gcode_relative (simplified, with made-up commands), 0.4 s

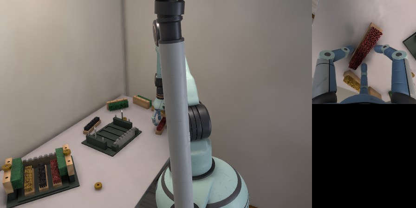R 256 -401 48, 0 -1 -100, 99 15 0, 58, tips 0 -37 146, 32 19 146, -32 19 147. Base. Camera -214 649 714, 39 -81 -44, -90 -44 2

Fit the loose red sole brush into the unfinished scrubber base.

G91 G1 X0.0 Y0.3 Z-6.6 A0.0 B0.0 C0.0 S58.4
